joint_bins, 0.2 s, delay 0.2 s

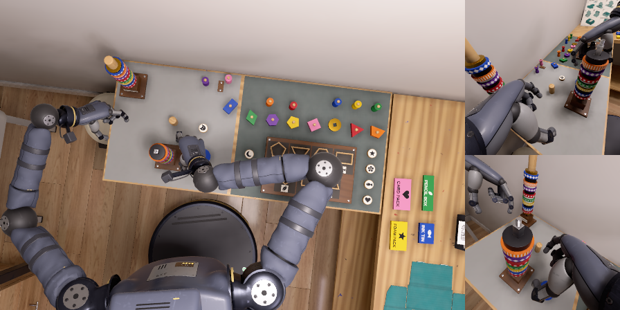R joints 92 37 -105 129 43 -64 111, 447 -19 165, -5 36 -93, 100 3 -4, 40, tips 15 10 115, 16 86 119, 6 44 65, -10 42 58, -22 41 52. L joints 55 43 -46 82 102 -79 -17, 542 174 169, -39 -29 -87, -60 80 0, 46, tips 15 -5 122, 15 -89 123, 7 -43 74, -10 -40 66, -21 -39 60. Torso joints 726. Base. Camera 333 -174 1458, 7 -1 -100, -9 -100 0

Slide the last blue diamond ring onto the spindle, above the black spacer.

105 145 120 113 104 171 112 127 128 128 128 128 128 128 128 128 129 128 128 130 128 127 131 128 127 128 127 128 128 128 122 128 128 128 128 128 128 128 128 128 128 128 128 128 128 128 128 128 128 128
